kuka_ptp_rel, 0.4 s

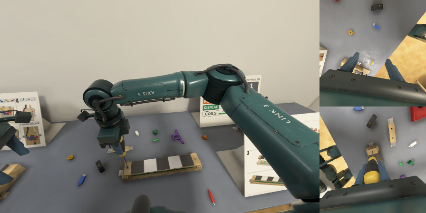R joints 102 -1 -93 91 -78 87 4, 365 94 188, 0 -2 -100, 100 -5 0, 29. L joints 114 87 -100 123 -81 101 -36, 330 378 212, 0 1 -100, -96 -29 0, 76. Torso joints 423. Base. Head -8 34. Camera 116 -12 520, 82 -11 -56, -14 -99 0

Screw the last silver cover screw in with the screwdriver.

R: PTP_REL {A1 2.86, A2 -0.14, A3 -2.98, A4 -0.35, A5 3.86, A6 -3.08, A7 46.59}
R: GRIP(0.0)
